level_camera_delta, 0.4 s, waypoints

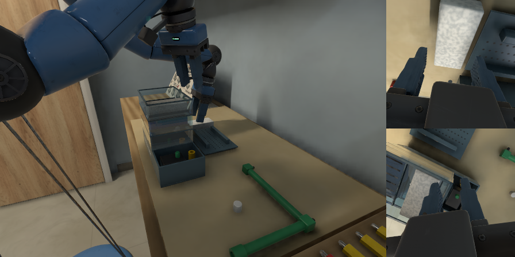R -6 96 486, 15 96 25, 85 1 -53, 28. L 8 275 711, -24 97 -10, 37 0 -93, 64. Base. Camera 347, -1 42 91, 100 2 0

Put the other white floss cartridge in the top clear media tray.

R543521479503444498500 L500500500 B500500500
